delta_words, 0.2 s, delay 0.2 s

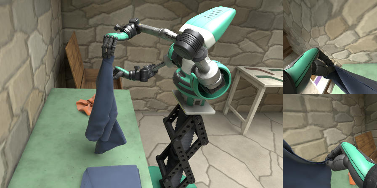R -149 524 1143, -80 48 -37, -58 -46 67, 0, tips 15 38 124, 22 50 126, 4 48 125, -13 47 121, -28 48 109. L -130 314 932, -25 86 -44, 59 50 63, 0, tips 16 -37 126, 21 -52 126, 7 -49 126, -12 -47 122, -28 -49 109. Base. Camera 1750, 5 47 88, 99 -11 0

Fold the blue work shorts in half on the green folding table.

R right 9 up 25 away 25 tipaway 11 ccw 7 tipright 4t506539479i496478489m501489494r500500500l500500500 L right 20 down 18 near 7 tipaway 2 cw 9 tipright 1t505457476i498525488m497512493r500499500l500500500 B500500500
